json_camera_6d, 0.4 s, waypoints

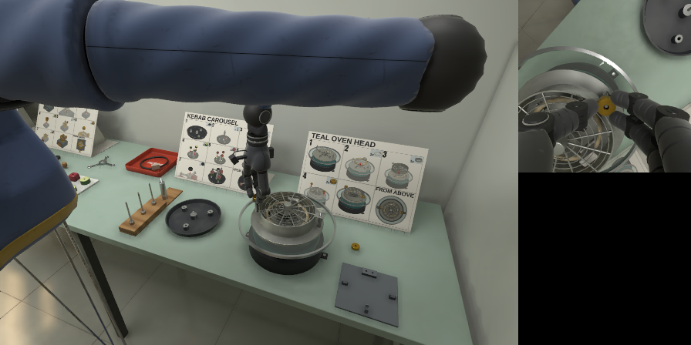R -6 67 914, -1 86 52, -38 -48 79, 14, tips 0 -19 177, 15 17 178, -15 17 178. Base. Camera 725, 0 -85 -53
{"arm": {"position": [-0.006, 0.067, 0.914], "rotation": [-0.925, 0.191, -0.329, -0.381, -0.482, 0.789], "gripper": 0.014, "thumb": [0.000, -0.019, 0.177], "index": [0.015, 0.017, 0.178], "middle": [-0.015, 0.017, 0.178]}, "base": [0.000, 0.000, 0.000]}

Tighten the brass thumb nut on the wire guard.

{"arm": {"position": [-0.008, 0.067, 0.914], "rotation": [-0.939, -0.185, 0.289, 0.343, -0.485, 0.804], "gripper": 0.000, "thumb": [0.000, -0.010, 0.173], "index": [0.015, 0.011, 0.175], "middle": [-0.015, 0.009, 0.175]}, "base": [0.000, 0.000, 0.000]}
